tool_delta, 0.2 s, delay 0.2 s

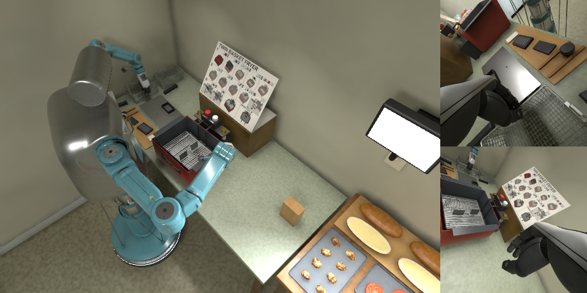R 17 1007 715, 0 100 0, 23 0 97, 18, tips 16 30 125, 22 63 125, 4 63 125. L -499 1268 1465, -17 97 20, -64 -26 72, 0, tips 15 -38 124, 20 -52 125, 4 -52 125. Base. Camera 2139, -1 78 62, 100 1 0

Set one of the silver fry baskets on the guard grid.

R500500500500500500501t500499500i500500500m500500500 L500501496t508453467i498529481m501518489 B500500500
